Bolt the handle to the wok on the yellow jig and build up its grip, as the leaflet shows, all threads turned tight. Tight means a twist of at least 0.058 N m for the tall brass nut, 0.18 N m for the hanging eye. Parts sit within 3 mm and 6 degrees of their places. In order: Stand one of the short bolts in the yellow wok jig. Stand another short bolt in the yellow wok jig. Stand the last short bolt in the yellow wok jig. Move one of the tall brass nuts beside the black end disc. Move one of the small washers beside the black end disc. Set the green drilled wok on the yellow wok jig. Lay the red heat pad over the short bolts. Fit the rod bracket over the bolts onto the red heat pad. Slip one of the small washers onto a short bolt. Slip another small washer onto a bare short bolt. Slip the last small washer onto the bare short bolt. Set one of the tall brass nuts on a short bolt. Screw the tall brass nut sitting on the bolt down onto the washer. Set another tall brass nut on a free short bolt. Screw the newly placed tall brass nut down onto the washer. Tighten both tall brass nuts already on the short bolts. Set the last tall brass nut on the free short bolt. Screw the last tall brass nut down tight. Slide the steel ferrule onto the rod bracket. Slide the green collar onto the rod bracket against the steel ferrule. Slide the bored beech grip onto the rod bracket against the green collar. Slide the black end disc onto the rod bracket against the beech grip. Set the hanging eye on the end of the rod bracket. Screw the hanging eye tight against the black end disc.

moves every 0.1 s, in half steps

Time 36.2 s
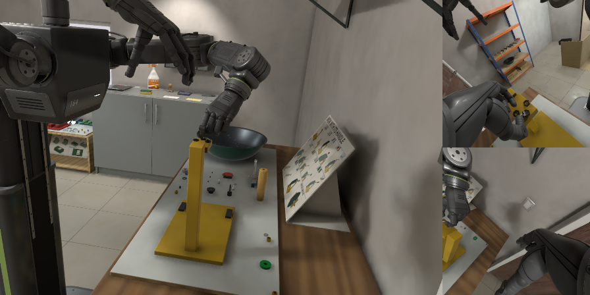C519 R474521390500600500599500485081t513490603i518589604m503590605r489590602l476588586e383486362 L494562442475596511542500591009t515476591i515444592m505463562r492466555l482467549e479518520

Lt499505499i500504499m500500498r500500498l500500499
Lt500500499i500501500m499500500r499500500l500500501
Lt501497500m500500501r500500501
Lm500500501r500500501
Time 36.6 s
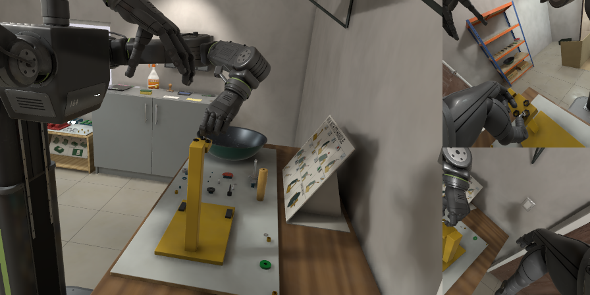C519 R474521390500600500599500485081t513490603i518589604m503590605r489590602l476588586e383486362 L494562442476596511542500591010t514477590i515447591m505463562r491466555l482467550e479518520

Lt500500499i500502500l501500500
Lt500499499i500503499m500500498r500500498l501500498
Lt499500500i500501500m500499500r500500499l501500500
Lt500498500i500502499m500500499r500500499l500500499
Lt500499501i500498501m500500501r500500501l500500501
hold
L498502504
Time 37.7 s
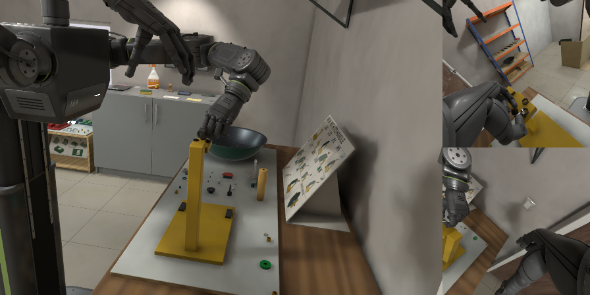C519 R474521390500600500599500485081t513490603i518589604m503590605r489590602l476588586e383486362 L494563442475596512542500591007t514475591i515446592m505463562r492466556l482467550e479518520

hold
hold
hold
hold
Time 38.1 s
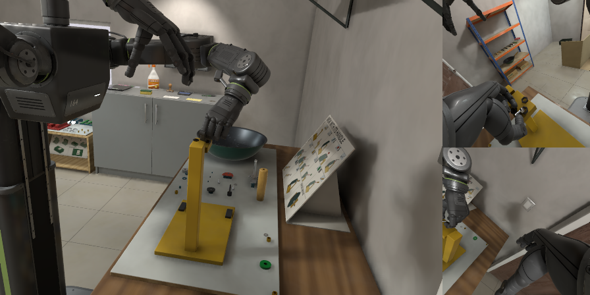C519 R474521390500600500599500485081t513490603i518589604m503590605r489590602l476588586e383486362 L494565442475596512542500591007t514475591i515446592m505463562r492466556l482467550e479518520

Li499500500
hold
hold
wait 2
Li500500499
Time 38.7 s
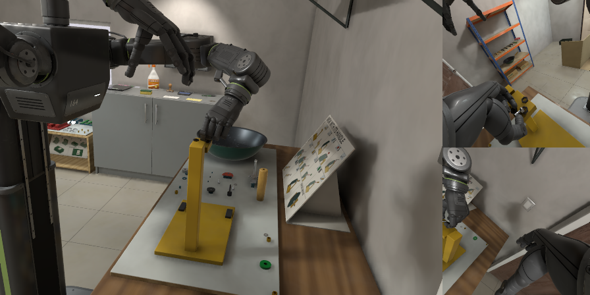C519 R474521390500600500599500485081t513490603i518589604m503590605r489590602l476588586e383486362 L494565442475596512542500591007t514475591i515447592m505463562r492466556l482467550e479518520

Lt500497500i500504500
Lt500496500i501505500
Lt500496500
Li501505500
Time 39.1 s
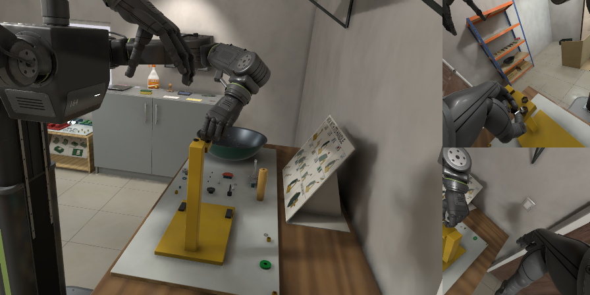C519 R474521390500600500599500485081t513490603i518589604m503590605r489590602l476588586e383486362 L494565442475596512542500591002t515472591i515451592m505463562r492466556l482467550e479518520

Lt500498500i500505500
Lt500498500i500505500
Lt500497500i500504500
Lt500496500
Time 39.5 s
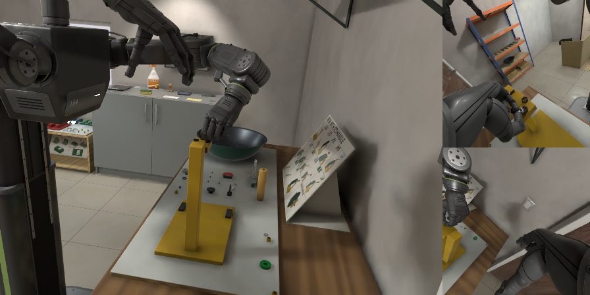C519 R474521390500600500599500485081t513490603i518589604m503590605r489590602l476588586e383486362 L494565442475596512542500591000t515469591i516456592m505463562r492466556l482467550e479518520

Lt500496500
Lt500498498i500503498
Lt501496497i501505497m500500498r500500498l500500498
Lm500500497
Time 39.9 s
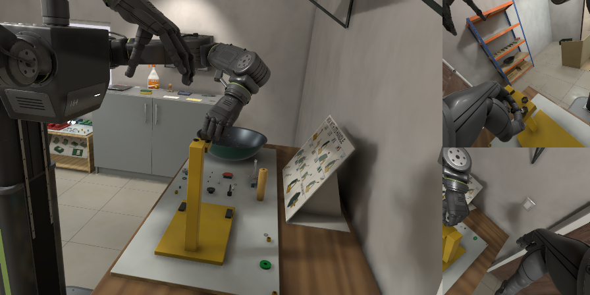C519 R474521390500600500599500485081t513490603i518589604m503590605r489590602l476588586e383486362 L494565442475596512542500591000t514469591i516456592m505463562r492466555l482467550e479518520

Lt501495497i501505497r500500497
Lm500500497l501500498
hold
L498494504m500500497r500500498l501500498
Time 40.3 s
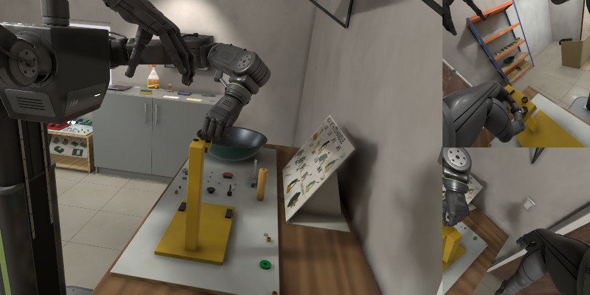C519 R474521390500600500599500485081t513490603i518589604m503590605r489590602l476588586e383486362 L494565442475596512542500591000t515469591i516456592m505463558r492467552l483467547e479518520

L497486502
L497480502
L497478502m500500498r500499498l500500498
L498484504
